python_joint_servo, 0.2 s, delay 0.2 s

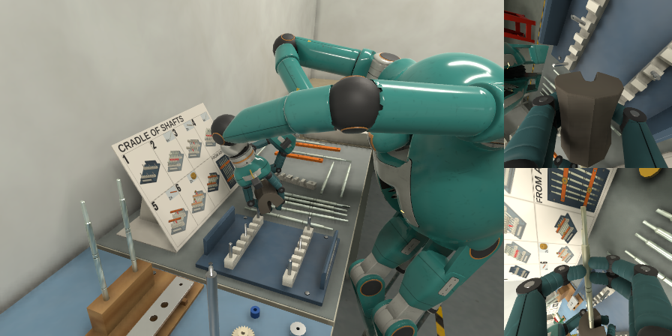R joints 112 57 -103 133 39 -75 -65, 489 -108 124, 67 3 -74, -74 1 -67, 2, tips 0 -11 129, 12 9 130, -12 9 130. L joints 114 33 -106 65 -46 87 45, 472 58 98, -48 0 -88, 88 -1 -48, 7, tips 0 13 146, 12 -11 147, -12 -10 147. Torso joints 439. Base. Camera 633 771 554, -13 -89 -43, -99 14 1
right.servo_j([1.957, 0.997, -1.795, 2.320, 0.689, -1.311, -1.139])
right.gripper.move(0.002)
right.move_thumb(0.000, -0.011, 0.129)
right.move_index(0.012, 0.009, 0.130)
right.move_middle(-0.012, 0.009, 0.130)
left.servo_j([1.995, 0.572, -1.845, 1.143, -0.806, 1.514, 0.786])
left.gripper.move(0.007)
left.move_thumb(0.000, 0.013, 0.146)
left.move_index(0.012, -0.011, 0.147)
left.move_middle(-0.012, -0.010, 0.147)
torso.move(0.439)
base.move(0.000, 0.000, 0.000)

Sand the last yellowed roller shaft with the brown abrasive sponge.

right.servo_j([1.991, 1.021, -1.768, 2.262, 0.882, -1.222, -1.246])
right.gripper.move(0.000)
right.move_thumb(0.000, 0.005, 0.118)
right.move_index(0.012, -0.005, 0.122)
right.move_middle(-0.012, -0.007, 0.117)
left.servo_j([2.043, 0.497, -1.837, 1.176, -0.865, 1.402, 0.901])
left.gripper.move(0.000)
left.move_thumb(0.000, 0.010, 0.145)
left.move_index(0.012, -0.009, 0.146)
left.move_middle(-0.012, -0.008, 0.147)
